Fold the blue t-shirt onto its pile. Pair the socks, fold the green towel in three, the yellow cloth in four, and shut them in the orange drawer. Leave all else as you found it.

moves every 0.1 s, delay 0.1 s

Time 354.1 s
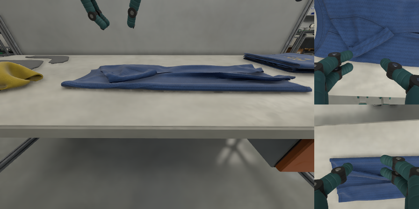C532 R558485306500600500400500500045t500468646i512530647m488531647e622447274 L473492332500597526600500501045t500531646i512470647m488470647e411410285 E500532

B501500499
B504498492
B511495480
B519492465
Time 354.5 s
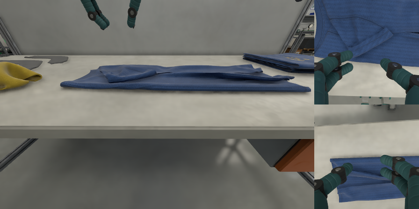C532 R558484306500600500400500500045t500468646i512530647m488531647e622447274 L473492332500597526600500501045t500531646i512470647m488470647e412410285 E500532

B526489452
B532485442
B536483435
B538482429
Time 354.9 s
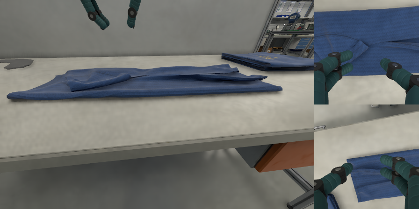C532 R558484306500600500400500500045t500468646i512530647m488531647e622447274 L473492332500597526600500501045t500531646i512470647m488470647e412409285 E500532

B538482428
B537483430
B534484435
B530485442
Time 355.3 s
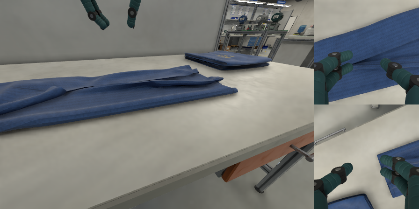C532 R558485306500600500400500500045t500468646i512530647m488531647e622447273 L473492332500597526600500501045t500531646i512470647m488470647e411409285 E500532

B525488453
B519492465
B511496480
hold
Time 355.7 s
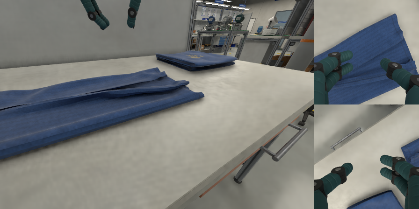C532 R558485306500600500400500500045t500468646i512530647m488531647e621447273 L473492332500597526600500501045t500531646i512470647m488470647e411409285 E500532

hold
hold
hold
hold
